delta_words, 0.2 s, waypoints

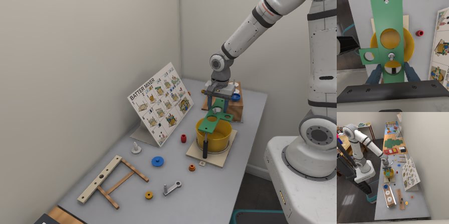R 177 557 750, 0 100 0, -88 0 47, 57. Base. Camera 741, -4 60 80, 100 7 0

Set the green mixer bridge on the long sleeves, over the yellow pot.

R down 5 tipleft 1 close 10
